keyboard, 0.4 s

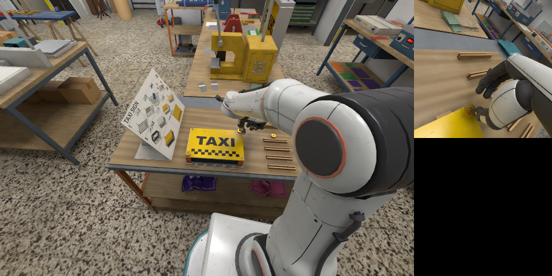R 202 606 555, 3 100 7, 81 -7 58, 28, tips 16 45 175, 34 94 178, 9 95 178, -14 57 94, -30 55 85. Base. Head 11 51. Camera 708, 0 78 63, 100 0 0

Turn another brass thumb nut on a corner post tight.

> a24 f5 k2 l1 z11 thumb 5 -4 1
